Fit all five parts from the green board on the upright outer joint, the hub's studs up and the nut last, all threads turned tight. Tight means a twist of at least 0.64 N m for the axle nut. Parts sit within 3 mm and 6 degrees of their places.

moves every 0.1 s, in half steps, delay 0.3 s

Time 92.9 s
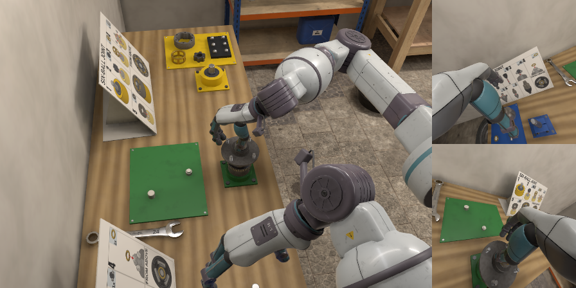C549 R511729452498600502414497551039t525527654i534586655m509586655e611698523 L516675329500600500596500529119t521514652i530370654m506370654e595652238

R537502515t493497500e537514512
R541502492t494493501e526506507
R536504475t497489503
R517504462t501486504
R496502458t505485504
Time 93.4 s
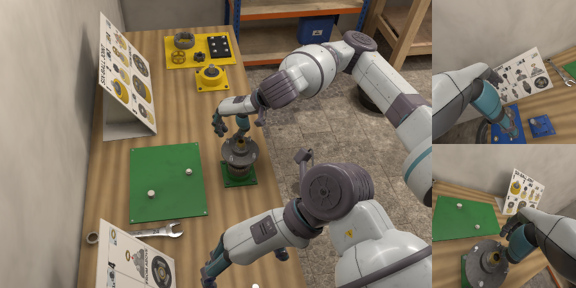C549 R515729460497600502414497552025t519541650i534586655m509586655e618701525 L516675329500600500596500529119t521514652i530370654m506370654e595652238

R477500464t510491502
R462500481t512499501
R460502505t509504500
R470500526t505507499
R488498535t501507499
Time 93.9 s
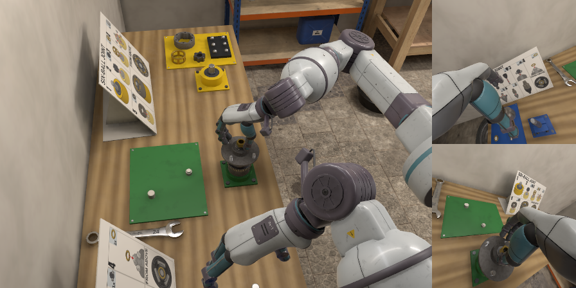C549 R515729451497600502414497551045t518521654i534586655m509586655e614699524 L517675329500600500596500529119t521514652i530370654m506370654e595652238

R505498538t497507499
R526500530t493505499
R539500515t491500500
R542502494t489494501
R536504477t490487502
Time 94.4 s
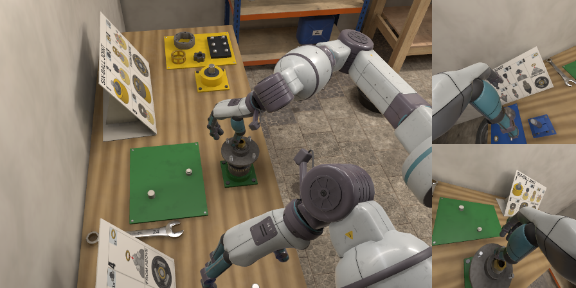C549 R510729457497600502414497551034t530531653i534586655m509586655e614699524 L516675329500600500596500529119t521514652i530370654m506370654e595652238

R521506461t495482503
R502504455t502479504
R479502461t507483503
R461502479t511493502
R460502505t510501501
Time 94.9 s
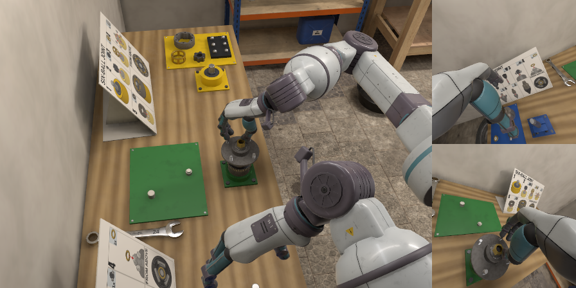C549 R518729456497600502414497551033t509533651i534586655m509586655e618701526 L517675330500600500596500529119t521514652i530370654m506370654e595652238

R470500526t508506500
R488498535t504509499
R505500538t499511499
R524500530t494509499
R538502517t492504500
